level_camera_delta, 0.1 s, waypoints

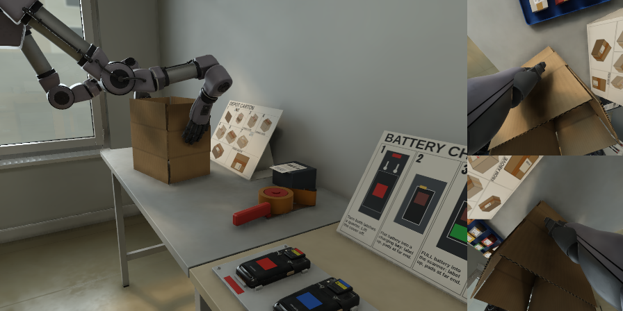R -166 186 1253, -70 17 70, 6 98 -17, 27, tips 55 104 74, 30 142 99, 5 151 104, -20 142 101, -44 122 85. L -320 186 1412, 67 17 -72, 17 -98 -7, 28, tips 55 -104 74, 30 -141 100, 5 -152 103, -20 -143 100, -44 -123 85. Base. Camera 434, 0 26 96, 100 -1 0

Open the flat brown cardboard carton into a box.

R515471464515501491494t500500500i500502498m500487511r500503497l500499501 L466471516509500485495i500498496m500510510r500499499 B499501500
